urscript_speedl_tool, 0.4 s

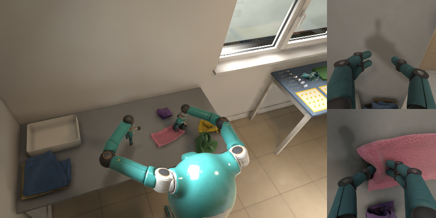R 222 1546 1113, -15 98 -10, -81 -18 -56, 23, tips 0 -23 145, 12 18 147, -12 18 147. L -149 1419 903, -2 100 -1, 33 0 -94, 44, tips 0 31 146, 12 -30 146, -12 -30 147. Base. Camera 1567, 5 76 65, 100 -7 0

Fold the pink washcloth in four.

speedl(in_tool([0.001, 0.009, 0.002, -0.09, 0.01, 0.01]), a=5) # right
rq_move(233) # right
set_thumb([0.000, 0.011, 0.002]) # right
set_index([0.000, -0.014, 0.000]) # right
set_middle([0.000, -0.013, 0.000]) # right
speedl(in_tool([0.000, 0.000, 0.000, 0.00, 0.00, 0.00]), a=5) # left
rq_move(166) # left
set_thumb([0.000, 0.000, 0.000]) # left
set_index([0.000, 0.000, 0.000]) # left
set_middle([0.000, 0.000, 0.000]) # left
set_base([0.000, 0.000, 0.000])
